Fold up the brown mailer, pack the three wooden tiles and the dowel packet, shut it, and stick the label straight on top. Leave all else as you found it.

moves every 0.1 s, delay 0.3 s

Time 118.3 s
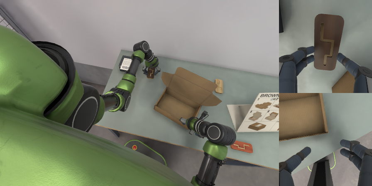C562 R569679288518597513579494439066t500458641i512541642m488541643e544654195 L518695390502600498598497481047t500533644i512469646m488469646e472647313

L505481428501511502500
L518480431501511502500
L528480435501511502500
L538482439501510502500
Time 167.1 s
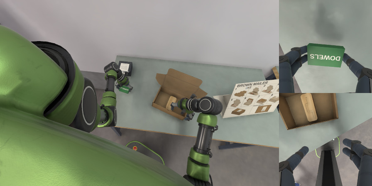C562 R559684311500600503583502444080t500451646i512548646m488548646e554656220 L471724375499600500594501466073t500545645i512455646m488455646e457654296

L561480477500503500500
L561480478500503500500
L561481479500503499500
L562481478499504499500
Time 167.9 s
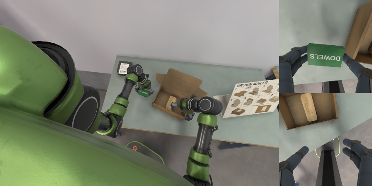C562 R559684311500600503583502444080t500451646i512548646m488548646e553656221 L512712360498600500592502460073t500545645i512455646m488455646e464655287

L564501478
L564504480499502499500
L564506482499502499500
L565508484
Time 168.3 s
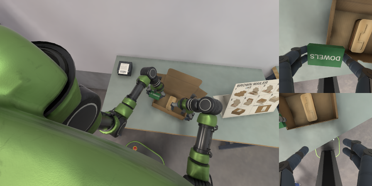C562 R559684311500600503583502444080t500451646i512548646m488548646e553656221 L533710353499600500590501456073t500545645i512455646m488455646e469655289

L562508485
L544506489501501499500
L524503494
hold
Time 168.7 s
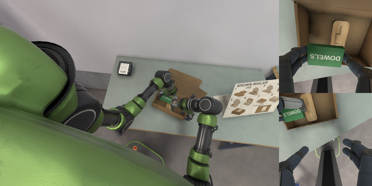C562 R559684311500600503583502444080t500451646i512548646m488548646e553656221 L551712348499600499589500455073t500545645i512455646m488455646e475653292

L502499499500500499500
hold
hold
L499515500
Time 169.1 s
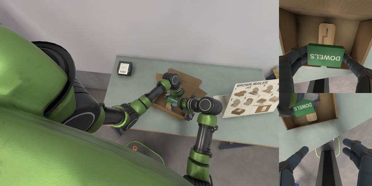C562 R559684311500600503583502444080t500451646i512548646m488548646e553656221 L560713346500600500589501454073t500545645i512455646m488455646e481651295

L498530500
L498539500
L498538499
L498531499
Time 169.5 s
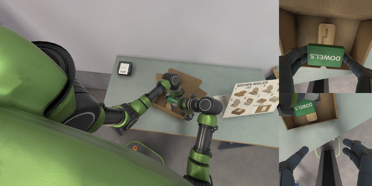C562 R559684311500600503583502444080t500451646i512548646m488548646e553656221 L560716346500600500589500454073t500545645i512455646m488455646e481651295

L499522499
L499513499
hold
hold
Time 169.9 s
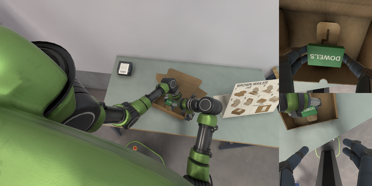C562 R559684311500600503583502444080t500451646i512548646m488548646e553656220 L559728346500600500589500454073t500545645i512455646m488455646e483650296

hold
hold
hold
hold
hold
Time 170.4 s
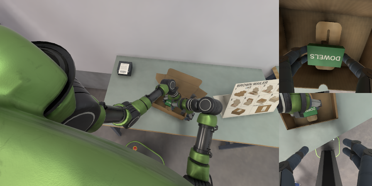C562 R559684311500600503583502444080t500451646i512548646m488548646e553656220 L559730346500600500589500454074t500545645i512455646m488455646e483650297

hold
Lt500489500i500509500m500509500
Lt500499500i500500501m500500501
Lt500501500i500498500m500498500
Lt500502500i500498500m500498500
Lt500503500i500497500m500497500
Lt500508500i500493500m500493500
Lt500516500i500486500m500486500
Lt500513501i500489500m500489500
Lt500507500
hold
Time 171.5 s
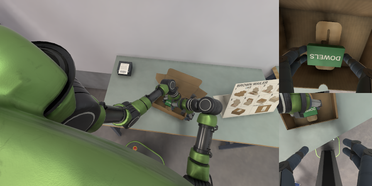C562 R559684311500600503583502444080t500451646i512548646m488548646e553656221 L559730346500600500589500454083t500550645i512450647m488450647e483650297

L499491499
L499475499
L499461500
L499452500
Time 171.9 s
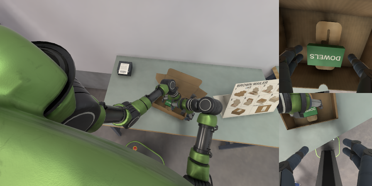C562 R559684311500600503583502444080t500451646i512548646m488548646e553656221 L559730346500600500589500454106t500562645i512439647m488439647e483650297

L499458499
L499473499
hold
hold
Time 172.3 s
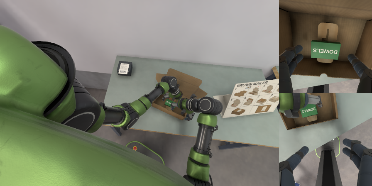C562 R559684311500600503583502444080t500451646i512548646m488548646e553656220 L559720346500600500589500454106t500562645i512439647m488439647e481651295

hold
hold
hold
Lt500502501i500498500m500498500
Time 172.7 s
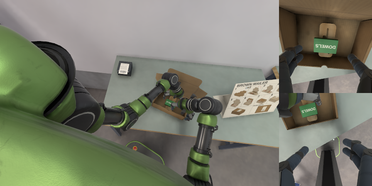C562 R559684311500600503583502444080t500451646i512548646m488548646e553656221 L559714346500600500589500454106t500562645i512439647m488439647e481651295

Lt500506501i500494500m500494500
Lt500510501i500490500m500490500
Lt500510500i500489500m500489500
hold
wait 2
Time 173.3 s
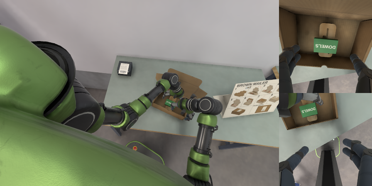C562 R559684311500600503583502444080t500451646i512548646m488548646e553656221 L559714346500600500589500454122t500570646i512431647m488431647e481651295

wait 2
Rt500496501i500504501m500504501
Rt500487502i500512502m500513502
Rt500483502i500520501m500520501
Rt500480499i500520499m500520499
Rt500485498i500514498m500514498
hold
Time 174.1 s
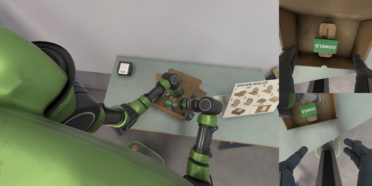C562 R559684311500600503583502444090t500446647i512553648m488553648e553656221 L559714346500600500589500454126t500575646i512426647m488426647e481651295

hold
Rm500501500
R500498500500498499500t500504500i500495500m500495500 L496498500501501499500t500496500i500504500m500504500
R501493508502489493500t500512500i500488500m500487500 L481492505507502493500t500488500i500512500m500512500
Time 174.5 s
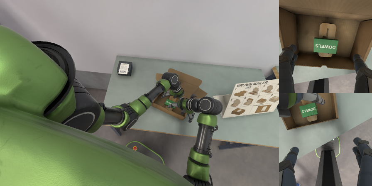C562 R559684311500600503583502444126t500426646i512573647m488573647e553656221 L559714346500600500589500454126t500575646i512426647m488426647e481651295

R502488516503479486500t500512500i500488500 L462487510513504486500
R503487522505472480500t500511500i500489500m500489500 L447488515519506479500t500490499i500510499m500510499
R503489523506468477500t500511500i500489500m500489500 L441494518522507475500t500490499i500510499m500510499
R505491524506467476500t500511500i500488500m500488500 L439505518523507473500t500489500i500511500m500511500
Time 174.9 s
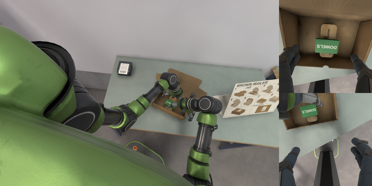C562 R559682314505600505588498452111t500435646i512563647m488563647e553656223 L554712348506600506588497452112t500565646i512436647m488436647e475653291

R508492525506467477500t500511500i500488500m500489500 L439515516523506472500t500488500i500512500m500511500
R511490528507467477500t500511500i500488497m500488497 L439522513523504472500t500488499i500512499m500512499
R513488532507467477500t500511495i500488492m500488492 L442524510522502473500t500489495i500511495m500511495
R514483537507467477500t500511491i500487486m500487487 L458517506516500481500t500488489i500512489m500512490
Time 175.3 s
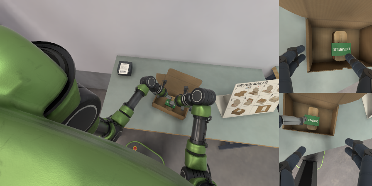C562 R562679322527595517596475485085t500448646i512550647m488550647e554655231 L537712354536589526581484443087t500552646i512448647m488448647e460657275

R515479542506467477500t500513484i500489487m500488487 Lt500492495i500504499m500505499
R517477546506467477500t500511488i500491492m500491492 L492502500505500496500t500487497i500509499m500509499
R519475551506466477500t500505493i500497496m500497496 L498501499502500499500t500497496i500502496m500503496
R521476555505466477500t500503498i500498499m500498499 Lt500491497i500509496m500508496
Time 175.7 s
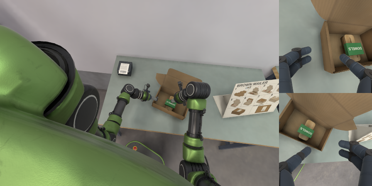C562 R566675332539585535588454513057t500460640i512534636m488535637e553654235 L523718358556573540575477438060t500539639i512462640m488462640e457656267

R522480558503466477500t500498500m500499499 Lt500504496i500497496m500497496
R522489559502466477500t500505498i500495499m500495499 Lt500499499i500500499m500500499
R521497556501467478500t500502499i500499500m500499500 Lt500491496i500507498m500507498
R516501540500476484500t500507497i500496499m500496499 Lt500501500i500500499m500500499
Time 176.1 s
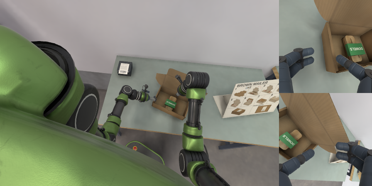C562 R573667350543572555563433539044t500468630i512529631m488529631e554651246 L522718358557570542575477438045t500531635i512468638m488468638e456656265

Rt500501500i500501500m500501500 Lt500495497i500504498m500504498
Lt500506496i500498494m500498494
R500499500501498499500t500498501 Lt500506500i500496498m500496498
hold
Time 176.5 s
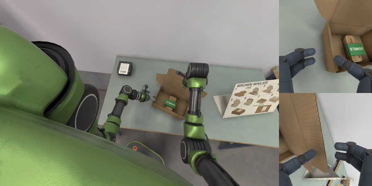C562 R579666367537563569531422555036t500473628i512526630m488526630e556646256 L522718358557570542575477438042t500529633i512470636m488470636e456656265

Lt500504502
hold
R500506498 L500503499
R499515497 L499509499
